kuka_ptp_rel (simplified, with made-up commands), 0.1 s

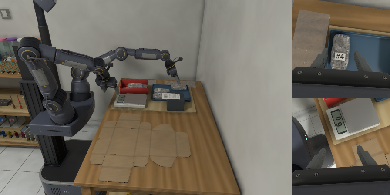R joints 0 2 17 118 5 52 -62, 358 -88 162, 12 45 -88, 97 -26 0, 80. L joints 0 65 -8 26 -13 59 -1, 787 274 85, 48 2 -88, 4 -100 0, 66. Torso joints 367. Base. Camera 659 -1197 741, -7 87 -48, 100 8 0

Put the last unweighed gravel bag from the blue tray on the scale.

L: PTP_REL {A1 0.49, A2 0.50, A3 0.23, A4 1.04, A5 0.10, A6 -1.60, A7 -0.67}
